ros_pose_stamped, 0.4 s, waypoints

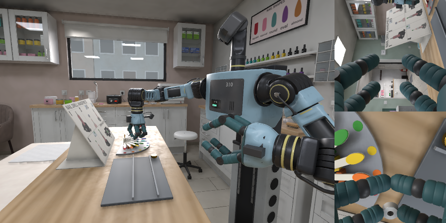R 431 -250 78, 1 0 -100, -13 99 0, 0, tips 19 -6 109, 19 7 109, -19 15 109, -19 -15 109. L 392 263 228, 34 -94 0, 0 0 -100, 24, tips 19 20 131, 19 -20 131, -19 -20 131, -19 20 131. Base. Camera 658 582 336, -42 -90 -13, -91 42 1
right_pose: {position: {x: 0.4315, y: -0.2495, z: 0.0784}, orientation: {x: -0.066, y: 0.998, z: 0.002, w: 0.005}}
right_gripper: {position: 0.0000}
right_thumb: {thumb_x: 0.0186, thumb_y: -0.0059, thumb_z: 0.1089}
right_index: {index_x: 0.0186, index_y: 0.0072, index_z: 0.1089}
right_middle: {middle_x: -0.0186, middle_y: 0.0147, middle_z: 0.1089}
right_ring: {ring_x: -0.0186, ring_y: -0.0146, ring_z: 0.1089}
left_pose: {position: {x: 0.3921, y: 0.2633, z: 0.2282}, orientation: {x: -0.120, y: 0.695, z: -0.698, w: 0.121}}
left_gripper: {position: 0.0238}
left_thumb: {thumb_x: 0.0186, thumb_y: 0.0203, thumb_z: 0.1310}
left_index: {index_x: 0.0186, index_y: -0.0198, index_z: 0.1310}
left_middle: {middle_x: -0.0186, middle_y: -0.0197, middle_z: 0.1311}
left_ring: {ring_x: -0.0186, ring_y: 0.0195, ring_z: 0.1308}
base: {forward: 0.0000, left: 0.0000, turn_left: 0.000}

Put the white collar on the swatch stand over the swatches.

right_pose: {position: {x: 0.4015, y: -0.4243, z: 0.0826}, orientation: {x: -0.296, y: 0.955, z: 0.000, w: -0.001}}
right_thumb: {thumb_x: 0.0185, thumb_y: -0.0047, thumb_z: 0.1084}
right_index: {index_x: 0.0186, index_y: 0.0059, index_z: 0.1078}
right_middle: {middle_x: -0.0186, middle_y: 0.0123, middle_z: 0.1080}
right_ring: {ring_x: -0.0186, ring_y: -0.0123, ring_z: 0.1080}
left_pose: {position: {x: 0.3921, y: 0.2628, z: 0.2283}, orientation: {x: -0.120, y: 0.696, z: -0.697, w: 0.121}}
left_gripper: {position: 0.0243}
left_thumb: {thumb_x: 0.0186, thumb_y: 0.0203, thumb_z: 0.1309}
left_index: {index_x: 0.0186, index_y: -0.0197, index_z: 0.1310}
left_middle: {middle_x: -0.0186, middle_y: -0.0193, middle_z: 0.1311}
left_ring: {ring_x: -0.0186, ring_y: 0.0195, ring_z: 0.1307}
base: {forward: 0.0001, left: 0.0001, turn_left: 0.000}
